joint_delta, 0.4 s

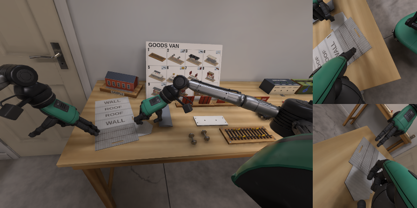R joints 54 71 -53 106 107 -59 -59, 471 -228 19, 12 6 -99, 19 98 8, 29, tips 16 16 107, 16 77 107, 6 44 74, -10 40 66, -21 39 59. L joints 91 28 -84 82 95 -83 -48, 521 71 53, 7 38 -92, 16 91 38, 96, tips 17 30 115, 27 -146 94, 4 -153 102, -8 -30 78, -19 -32 73. Torso joints 232. Base. Camera 139 -45 435, 65 -42 -63, -50 -87 7

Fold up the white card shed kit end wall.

R500500500501499500501501t500500500i500500500m500500500r500500500l501500500 L481493492505483520509500t500500500i500500500m500501500r499500501l502500500 B500500500
